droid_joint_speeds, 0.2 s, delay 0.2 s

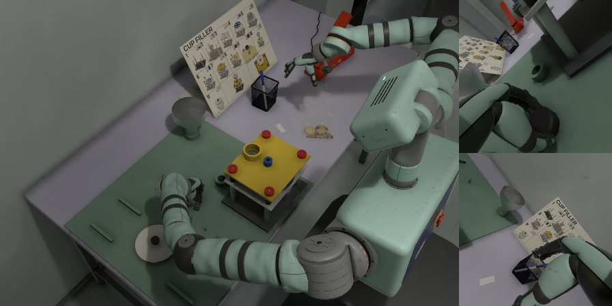R joints 80 100 -81 115 -112 49 -160, 487 -369 1001, -1 0 -100, 98 17 -1, 81, tips 13 -10 103, 18 89 104, 3 90 105. L joints 67 37 -75 62 120 -49 -40, 567 92 777, 1 1 -100, -26 97 0, 39, tips 13 -13 104, 20 -65 105, 5 -65 105. Torso joints 247. Base. Camera -29 643 1993, 40 -49 -78, -78 -62 -1

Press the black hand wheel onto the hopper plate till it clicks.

[0.00, 0.00, 0.00, 0.00, 0.00, 0.00, 0.00, 0.00, 0.000, 0.000, 0.000, 0.000, 0.000, 0.000, 0.000, 0.000, 0.000, 0.16, 0.20, -0.02, 0.34, -0.04, -0.07, 0.32, 0.71, 0.000, 0.000, 0.000, 0.000, 0.000, 0.000, 0.000, 0.000, 0.000, 0.000, 0.000, 0.000, 0.00]
